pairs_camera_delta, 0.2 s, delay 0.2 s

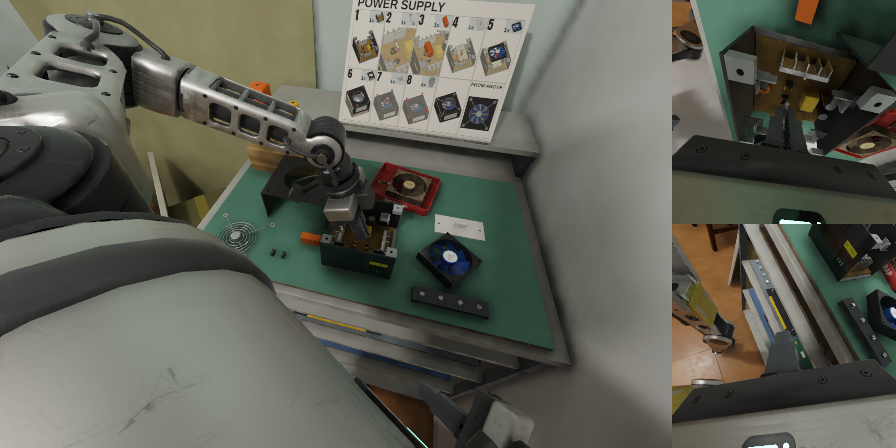R 142 260 405, -43 -10 90, 45 -88 12, 0. L 52 16 538, 33 66 68, 25 -75 61, 5. Base. Head 44 51. Camera 508, 0 -63 -78

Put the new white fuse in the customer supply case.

R: position x=+0 y=+0 z=+0 grip=+1 | L: position x=+0 y=+20 z=+24 rotation rx=+0.1 ry=+0.0 rz=+0.0 grip=-5 | base forward=+0 left=+0 turn_left=+0.0 | head pan=-0.1 tilt=-0.1
